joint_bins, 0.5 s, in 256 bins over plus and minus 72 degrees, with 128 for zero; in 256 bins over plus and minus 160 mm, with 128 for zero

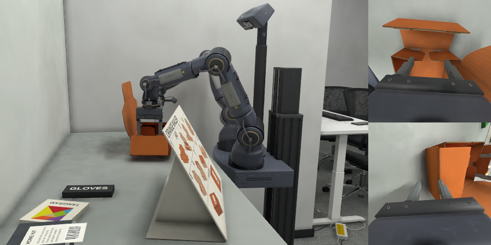R joints 4 20 -1 100 20 60 -10, 458 -156 81, 5 59 -81, 7 80 59, 45. L joints -15 29 3 86 -22 71 -70, 491 131 93, 2 0 -100, 99 -11 2, 79. Torso joints 369. Base. Camera 454 1565 422, -8 -98 -19, -100 8 1

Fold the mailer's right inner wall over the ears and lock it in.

127 128 129 128 129 128 129 103 128 128 128 128 128 128 128 186 128 128 128 128
